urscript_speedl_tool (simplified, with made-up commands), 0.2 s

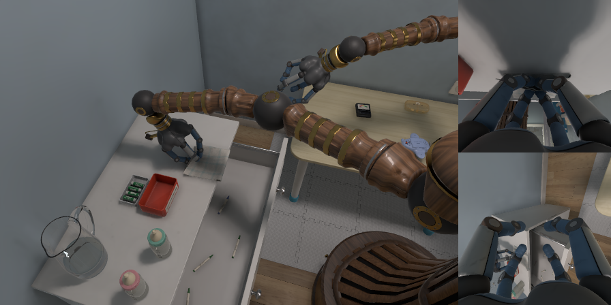R 207 885 970, -63 76 18, 32 46 -83, 60, tips 0 -40 179, 40 0 179, 0 40 179, -40 0 179. L -148 989 727, 48 87 -12, -44 35 83, 2, tips 0 11 179, 13 2 178, -1 -10 177, -14 -2 179. Camera 1209, -2 80 60, 100 2 0

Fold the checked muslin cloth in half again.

right: speedl(in_tool([0.002, 0.000, -0.002, 0.00, 0.00, 0.00]), a=5)
right: rq_move(176)
right: set_thumb([0.000, 0.000, 0.000])
right: set_index([0.000, 0.000, 0.000])
right: set_middle([0.000, 0.000, 0.000])
right: set_ring([0.000, 0.000, 0.000])
left: speedl(in_tool([-0.003, 0.001, -0.001, 0.00, 0.00, 0.00]), a=5)
left: rq_move(255)
left: set_thumb([0.000, 0.000, 0.000])
left: set_index([0.000, 0.000, 0.000])
left: set_middle([0.000, -0.005, 0.000])
left: set_ring([0.000, 0.000, 0.000])
